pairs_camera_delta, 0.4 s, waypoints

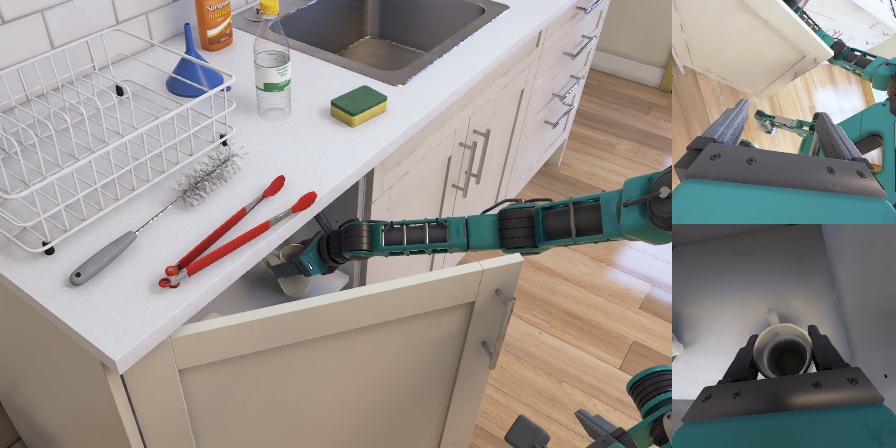R -99 76 1325, -68 21 70, 51 -56 66, 65. L 202 224 611, -2 0 100, 83 -56 2, 94. Camera 1539, 2 -76 -65

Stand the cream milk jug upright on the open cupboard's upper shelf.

R: position x=-9 y=+6 z=+13 grip=-17 | L: position x=+0 y=+0 z=+0 rotation rx=+0.0 ry=+0.0 rz=+0.0
